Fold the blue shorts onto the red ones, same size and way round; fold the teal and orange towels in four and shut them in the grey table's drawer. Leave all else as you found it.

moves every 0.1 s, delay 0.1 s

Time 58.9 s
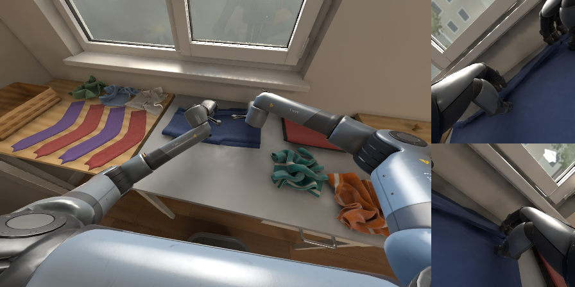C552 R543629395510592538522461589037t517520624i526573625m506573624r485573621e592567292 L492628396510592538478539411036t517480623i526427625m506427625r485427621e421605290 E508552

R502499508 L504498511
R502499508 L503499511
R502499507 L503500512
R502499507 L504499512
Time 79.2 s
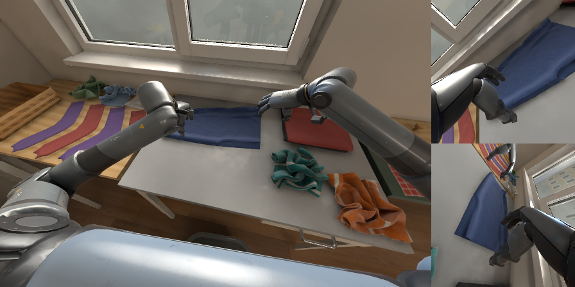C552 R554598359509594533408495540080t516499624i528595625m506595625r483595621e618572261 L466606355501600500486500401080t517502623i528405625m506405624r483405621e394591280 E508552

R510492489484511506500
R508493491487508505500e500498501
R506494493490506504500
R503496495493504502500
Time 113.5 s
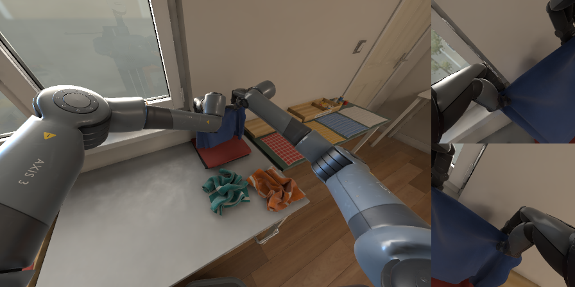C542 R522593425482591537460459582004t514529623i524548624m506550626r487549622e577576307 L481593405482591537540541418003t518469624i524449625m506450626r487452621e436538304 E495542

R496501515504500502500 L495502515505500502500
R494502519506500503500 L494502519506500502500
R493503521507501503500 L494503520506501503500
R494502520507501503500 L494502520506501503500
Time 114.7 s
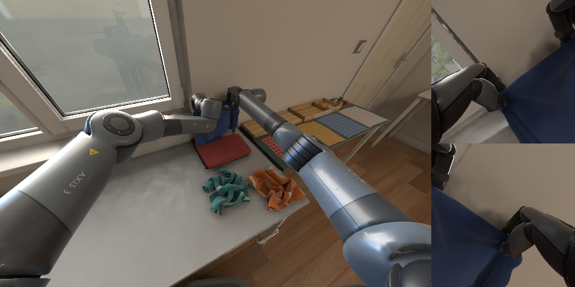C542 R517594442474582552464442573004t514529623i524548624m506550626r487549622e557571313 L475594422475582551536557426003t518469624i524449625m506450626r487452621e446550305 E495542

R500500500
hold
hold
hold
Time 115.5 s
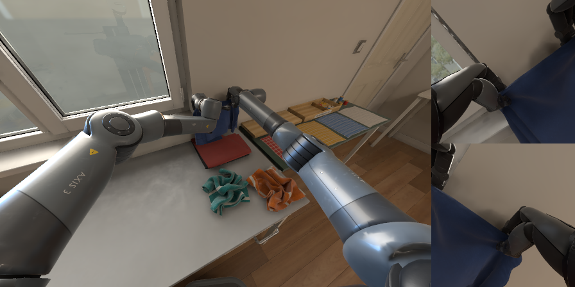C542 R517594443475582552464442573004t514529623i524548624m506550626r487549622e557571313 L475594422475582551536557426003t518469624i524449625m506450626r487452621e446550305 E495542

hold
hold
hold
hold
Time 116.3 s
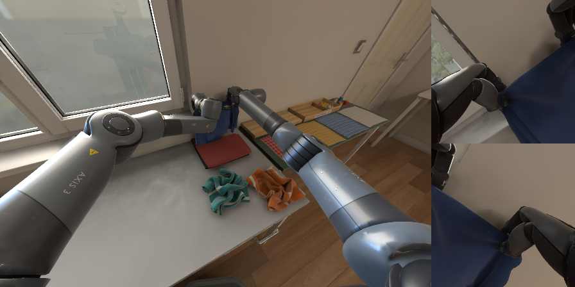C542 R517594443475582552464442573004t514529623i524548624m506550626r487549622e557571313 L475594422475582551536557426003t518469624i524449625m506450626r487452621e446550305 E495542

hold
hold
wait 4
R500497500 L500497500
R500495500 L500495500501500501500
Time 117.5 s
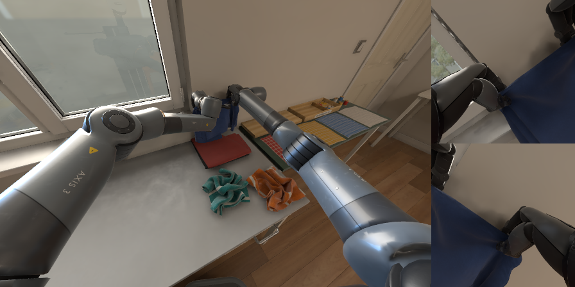C542 R516592443474581553465441573004t514529623i524548624m506550626r487549622e557570313 L475592423474581553535559427003t518469624i524448625m506450626r487452621e446548305 E495542

R497493503503500501500 L498493503502500501500
R498494503 L498494503502500501500
R498496503502500501500 L499495503502500501500
R498497502 L499497502
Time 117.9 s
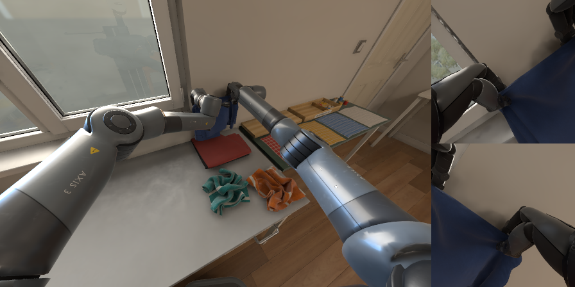C542 R515589445473579556466438571004t514529623i524548624m506550626r487549622e555568314 L474589425472578556534562430003t518469624i524448625m506450626r487452621e447548305 E495542

hold
L499499500501500500500
hold
hold
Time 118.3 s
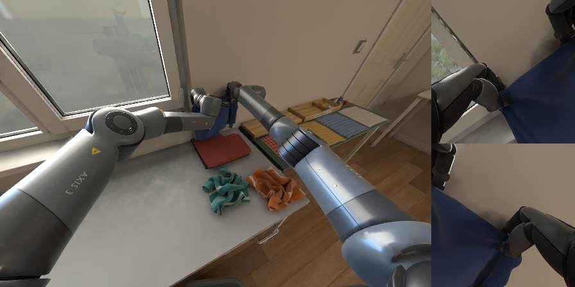C542 R515588445472578556466437570004t514529623i524548624m506550626r487549622e553567314 L474588425472578557534563430003t518469624i524448625m506450626r487452621e447549305 E495542

hold
hold
hold
hold
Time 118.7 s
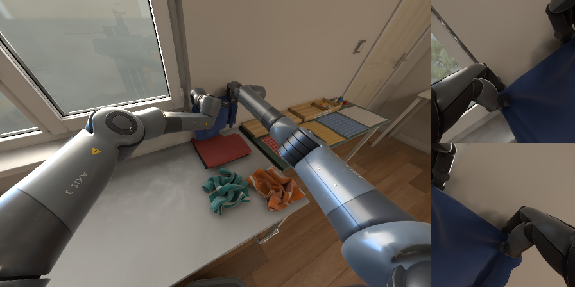C542 R515588445472578556466437570004t514529623i524548624m506550626r487549622e553567314 L474588425472578557534563430003t518469624i524448625m506450626r487452621e447549305 E495542

hold
hold
hold
R500498500
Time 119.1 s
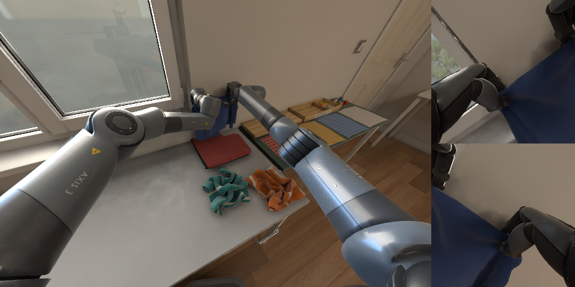C542 R515588445472578556466437570004t514529623i524548624m506550626r487549622e553567314 L474588425472578557534563430003t518469624i524448625m506450626r487452621e447549305 E495542

hold
hold
hold
hold
hold
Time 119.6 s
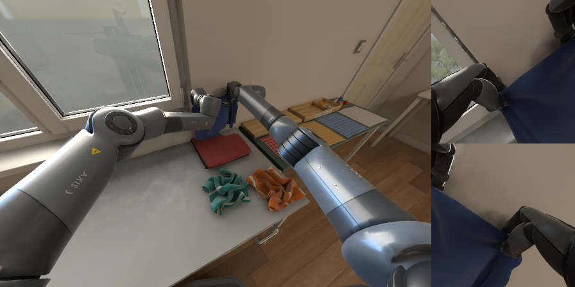C542 R515588445472578556466437570004t514529623i524548624m506550626r487549622e553566314 L474588425472578557534563430003t518469624i524448625m506450626r487452621e447549305 E495542

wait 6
R501504498 L500504498499500500500
R501510496500500499500 L501511496
R503516492499500499500 L503517492499500499500
R506519488499500499500 L505519488498500499500
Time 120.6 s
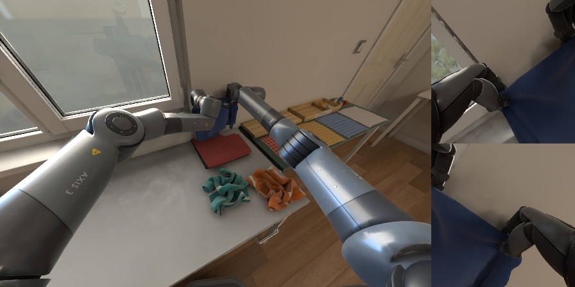C542 R515591445473578556466438570004t514529623i524548624m506550626r487549622e554568314 L474591425472578556534562430003t518469624i524448625m506450626r487452621e447549305 E495542

R508521485499500499500 L506519485498500499500
R508519484499500500500 L508519483
R507518483498500500500 L507519483499500499500e496499500
R508518483 L507518483
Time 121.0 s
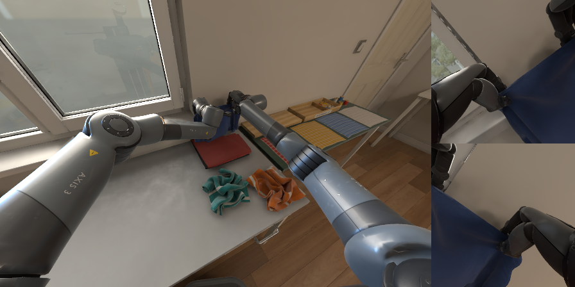C542 R518599439474580554465440572004t514529623i524548624m506550626r487549622e563579310 L477599419474580554535560428003t518469624i524448625m506450626r487452621e444551305 E495542

R508518483 L508517483499500499500
R509519483499499499500 L508519482498500499500
R508518483 L508518483
R508517483498500500500 L508518483498500500500
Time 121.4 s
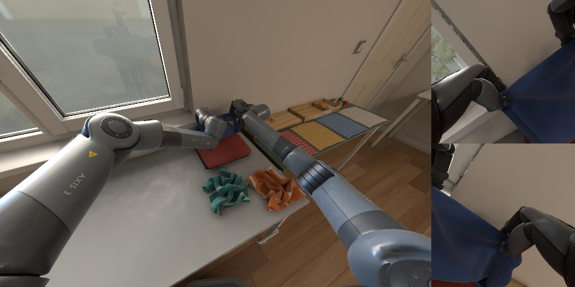C542 R522608431475581553464441573004t514529623i524548624m506550626r487549622e571588304 L480608411475581553536558427003t518469624i524449625m506450626r487452621e443552305 E495542

R508518483 L508517482
R508517483499500499500 L508517482499500499500e501502501
R508518482499500499500e515512486 L508517482499500499500
R508518483498500500500e514509486 L508517483498500499500
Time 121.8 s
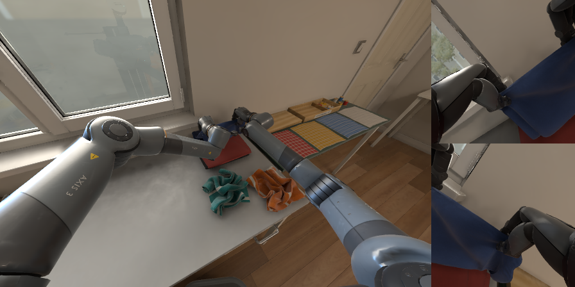C542 R526616424475582551464443574004t514529623i524548624m506550626r487549622e577595298 L484616404475582551536557426003t518469624i524449625m506450626r487452621e443553306 E495542

R508517483498500500500 L508517483498500499500
R508518483498500499500 L507519482498500499500
R508517483 L507518482498500499500
R508518483499500499500 L508517483498500500500
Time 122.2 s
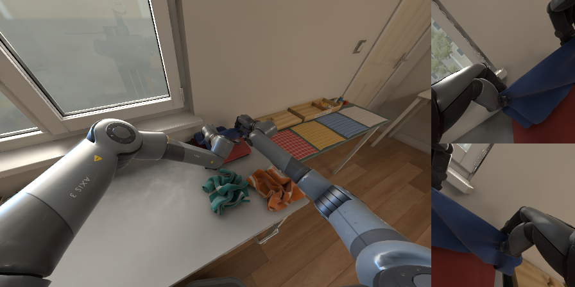C542 R529624416476584549463446575004t514529623i524548624m506550626r487549622e582600292 L488624396477584549537554424003t518469624i524449625m506450626r487452621e443556305 E495542

R509518483498500499500 L508517483498500500500
R509517483498500499500 L508517482498500499500
R508517483498500499500 L508517482498500499500e505507500
R508517482498499499500 L508517482498500499500e507506500
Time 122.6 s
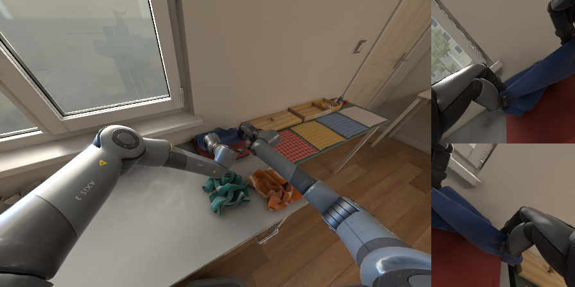C542 R533632409477585547463448577004t514529623i524548624m506550626r487549622e586604285 L492632388477586547537552423003t518469624i524449625m506450626r487452621e444560305 E495542

R509517482498499499500 L508517482498500499500
R509517482498500499500 L508516482498500499500
R508515483 L508515483498500499500
R507513485498500499500 L507513485498500499500
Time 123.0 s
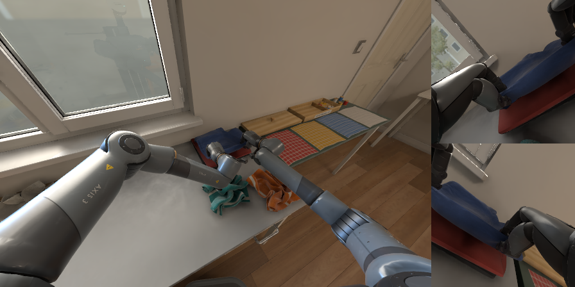C542 R536639402478587545461450578004t514529623i524548624m506550626r487549622e590606278 L495639381478587545538549422003t518469624i524449625m506450626r487452621e446563305 E495542

R506510489 L505509488
R505508492 L504507491499500500500
R503506495 L503506495498500500500
hold
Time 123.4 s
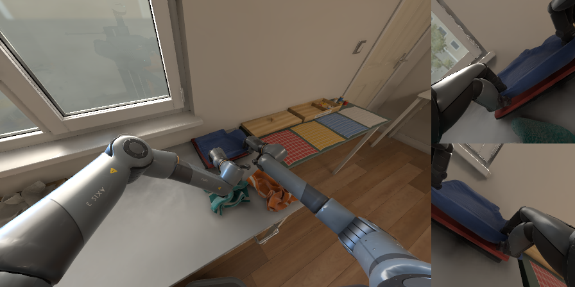C542 R539643396479587544461451578005t515528624i524548624m506550626r487549622e593608274 L498644376479588543538548421004t518469624i524448625m506449626r487452621e447566305 E495542

hold
hold
hold
R501504500498501500500 L501502499
R501503500 L501501499500500500500
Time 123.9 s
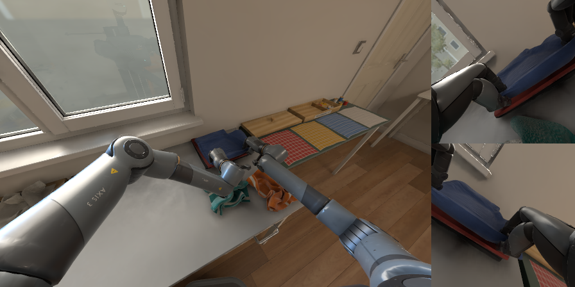C542 R540643396479587544461451578005t515528624i524548624m506550626r487549622e593608274 L498644376479588543538548421004t518469624i524448625m506449626r487452621e447566305 E495542

R501502501 L501500499
R500501501500500501500 L500499500501500500500
R499501503501500501500 L499499503502500501500
R498501504502501501500 L498500504502500501500
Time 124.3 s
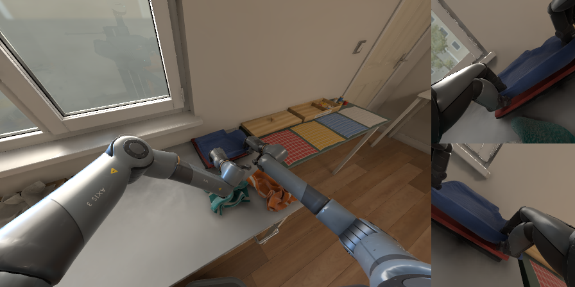C542 R539643396478587544462451579004t515528624i524548624m506550626r487549622e593608274 L498643375479587544538549422003t518469624i524448625m506450626r487452621e447566304 E495542

R497501505502501501500 L497500505502500501500e502498500
R496503506502500501500 L496501506502500501500
R494502507502499501500 L495501507502500501500
R494503507502500501500 L495502507503500501500
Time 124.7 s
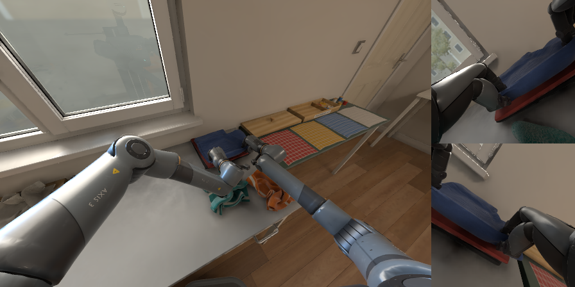C542 R538643398477585547463448577004t514528623i524548624m506550626r487549622e590610275 L497642378477585547537553424003t518469624i524448625m506450626r487452621e448566305 E495542

R494503506502500501500 L495502506503500501500
R495503505502500501500 L496502505502500501500e498507499
R496503505502500501500 L496502504e496509499
R497503504501500501500 L497502504501500501500e498508499
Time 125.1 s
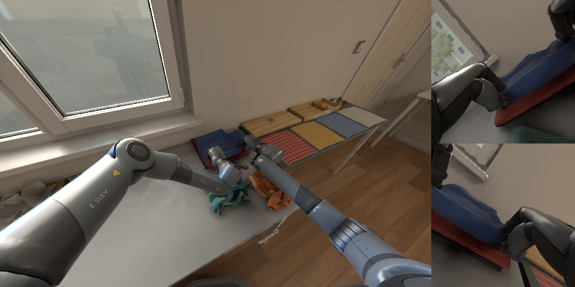C542 R536642400476583550464445575004t514529623i524548624m506550626r487549622e588611275 L495642380476583550536556425003t518469624i524448625m506449626r487452621e448567305 E495542

R498503503 Le499505499
hold
hold
R499503502 L500502501
Rt505525492i499487494
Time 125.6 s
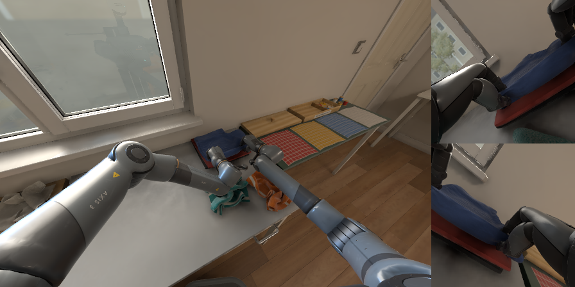C542 R536643400475583550464444575004t514529623i524548624m506550626r487549622e587611276 L495643380475582551536557426003t518469624i524448625m506449626r487452621e447569304 E495542

R499502502t504518495i500495498m500498497r500505500 L499500502t501481494i499508497m500502497r499494500
R499501502499500500500t503503499i501512501m500513500r498518502 L499499502499500499500t499498498i501491500m500488499r499487501
R499500502t503493500i502523501m500520499r498520500 L499499502t499510499i502482500m500480498r498478500
R498498502499500499500t502490500i502523500m500517499r499514499 L500498502499500499500t499513500i502480499
R498497501t501488501i502518499m500513499r499508498 L500497501t499514500i502483498m500487499r499490499
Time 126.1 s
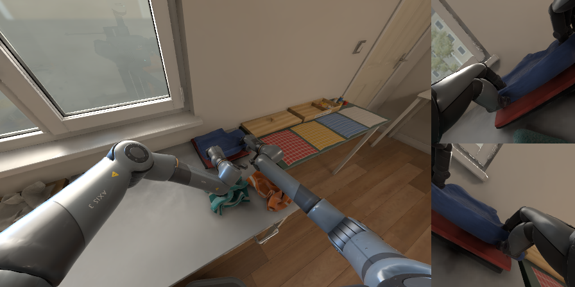C542 R536643400475583550464445575009t516530623i524553625m506557625r486559623e588610276 L495642380476583550536556425008t518468623i524444626m506442625r487443622e446569304 E495542

R499496500t500492500i501507499r499506499 L500497500499500499500t499509499i501493499m500494500r499494499
Rt500497500i500501500m500503500 Lt500502500i500499500m500498500
Rt500501500 L500499500t500498500
hold
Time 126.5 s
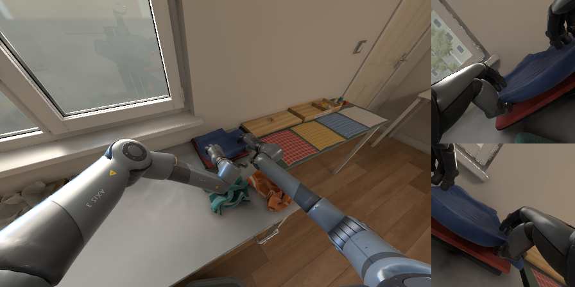C542 R536642400476584549463446576040t517518623i526574624m506573624r485572621e588610276 L495641380477584549537554425040t516482623i526426624m506427624r485428621e446568304 E495542

Rt500503500
hold
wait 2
R501499498499500500500 L501499498
R502497495 L502498495499500500500
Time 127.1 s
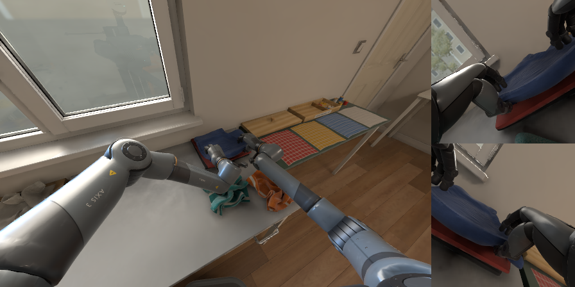C542 R536642401476584549464445575037t517520624i526573625m506573625r485573621e588610276 L495641380477584549537554425037t517480623i526427625m506427624r485427621e445568304 E495542

R503496492498500499500 L503497493498499500500
R504496490497500498500 L504496491497499499500
R505495490 L505495490
R505495491498499499500 L504495490498500499500
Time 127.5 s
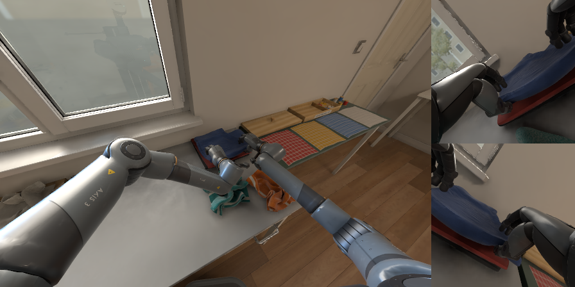C542 R537640398477585547463448577037t517520624i526573625m506573625r485573621e591609274 L496640378477585547538553424036t517480623i526427625m506427624r485427621e445567304 E495542

R504494491497499499500 L504496490497500499500
R505495490496500499500 L504495491497500499500
R505495490497500498500 L505495491497500499500e499492501
R505494491497500498500 L505495490496500499500
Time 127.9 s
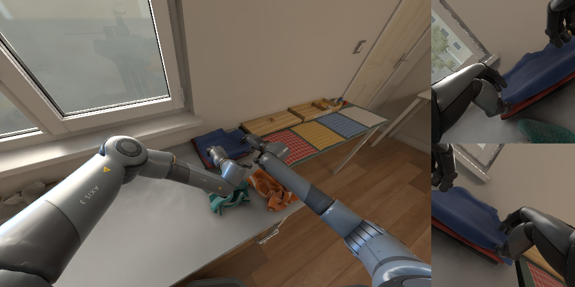C542 R539638394478587543462451578037t517520623i526573625m506573625r485573621e595607272 L498638373478587544539549422036t517480623i526427625m506427624r485427621e443566304 E495542

R504495492497500499500 L504495491496500499500
R503496493497500499500 L503495493497500499500
R502497494 L502496495498500499500
R502497496498500499500 L502498496499500499500
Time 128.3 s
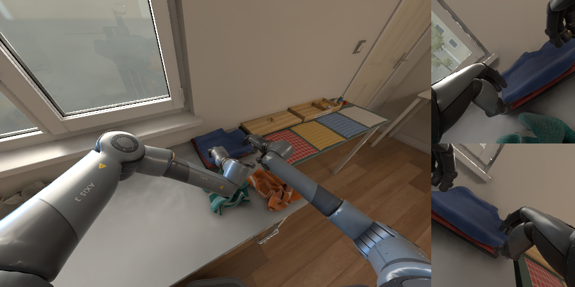C542 R541636389481590539460456581037t517520623i526573625m506573625r485573621e599605271 L500636369480590539539544419036t517480623i526427625m506427624r485427621e443563305 E495542

L501499497
R500499499
hold
hold
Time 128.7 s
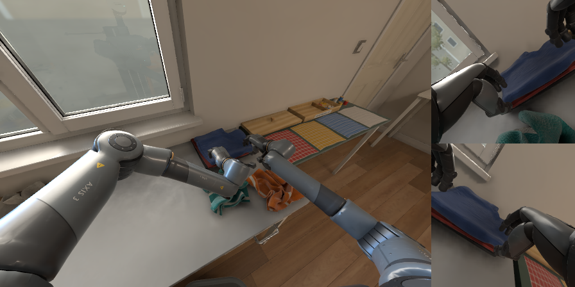C542 R542635388481591537460458582037t517520623i526573625m506573625r485573621e600604270 L501635368481591538540543419036t517480623i526427625m506427624r485427621e442563305 E495542

R501492498498500499500t500497500i500503500m500503500r500503500 L498492497497500498500t500503500i500497500m500496500r500497500
R503484495494500497500t500493500i501507500m500507500r499507500 L496484494493500497500t500507500i501493500m500493500r499493500
R504476492490501495500m500506500 L491477490490500495500
R505472490489501494500 L486473486488501494500e469476498
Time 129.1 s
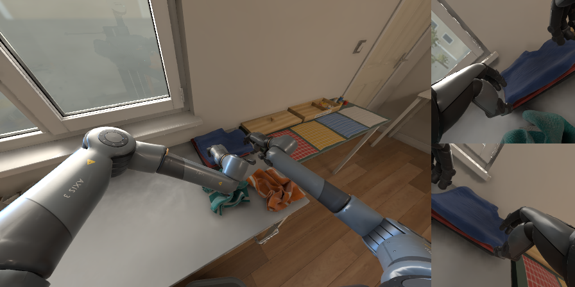C542 R543631386484594532459465584045t517516623i526577625m506578625r485578621e602601271 L500631366484594532541535416045t517484623i526422625m506422624r485422621e439560305 E495542

R507472487491501496500 L481473481490502496500
R508475485493502497500 L477475477493502497500
R509478485494502498500 L474478475494502498500
R510480486495502498500 L472480475495502499500
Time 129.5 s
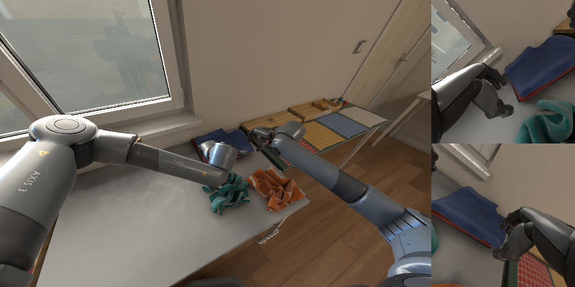C542 R546621381490597521459477589050t517514623i527580625m506580625r484580621e608592274 L493621358491597521540522411050t516487623i527420625m506420624r484420621e424551303 E495542

R511484487496502498500 L470484476495502499500
R511486488496502498500 L469487476496502498500e464485480
R510489488496502498500 L468489476496502498500
R510491488496502499500 L467491476496501499500
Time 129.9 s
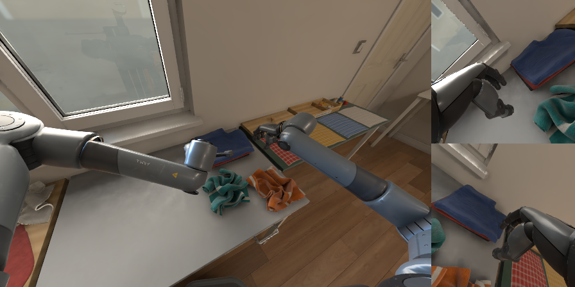C542 R551613375494599515462484591050t517514623i527580625m506580625r484580621e612586272 L480613347495599515538516409050t516487623i527420625m506420624r484420621e407545295 E495542

R510493489496502499500 L469494478496501499500
R509496491497502499500 L473496481496501499500
R507498494498501499500 L479498485497501500500
R505500496 L485500490
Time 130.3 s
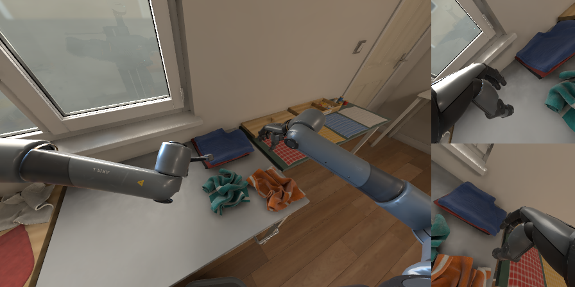C542 R555610370496599509465490593050t517514623i527580625m506580625r484580621e615583269 L466610336497600509536510407050t516487623i527420625m506420624r484420621e393541283 E495542

R503500498 L492500495499500500500
hold
hold
hold
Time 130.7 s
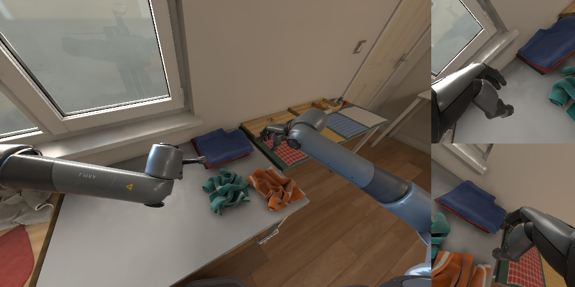C542 R556610369497600509464490593050t517514623i527580625m506580625r484580621e616582268 L463610334497600508535508407050t516487623i527420625m506420624r484420621e389541279 E495542

hold
L500500500
L500500501
hold
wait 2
